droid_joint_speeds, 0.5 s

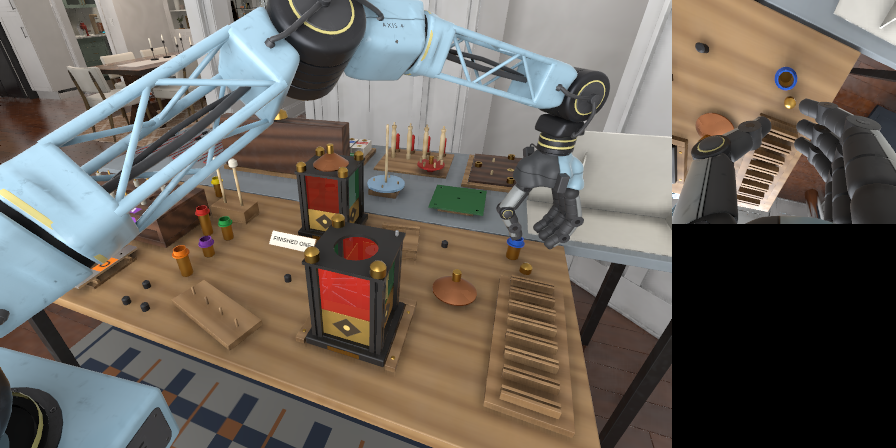R joints 20 66 -47 58 44 72 19, 730 -570 112, -1 0 -100, 18 -98 0, 34, tips 0 -30 176, 30 28 178, 0 28 178, -30 27 178. Torso joints 480. Base. Camera 11 -362 541, 81 25 -53, 27 -96 -4

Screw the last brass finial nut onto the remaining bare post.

[0.04, 0.13, 0.01, -0.09, 0.05, -0.04, -0.08, 0.77, 0.000, 0.000, 0.000, 0.000, 0.000, 0.000, 0.000, 0.000, 0.000, 0.000, 0.000, 0.000, 0.001, 0.000, 0.000, 0.000]
